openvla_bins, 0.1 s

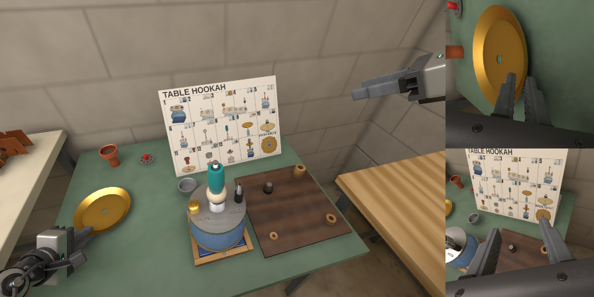R 288 -121 405, -58 2 81, 70 -48 52, 50. L -372 234 547, 5 -5 100, -4 100 5, 13. Base. Head 0 43. Camera 558, 0 -73 -68

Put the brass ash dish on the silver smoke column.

128 128 128 128 128 128 115 128 128 128 128 128 128 29 128 128 128 128 128
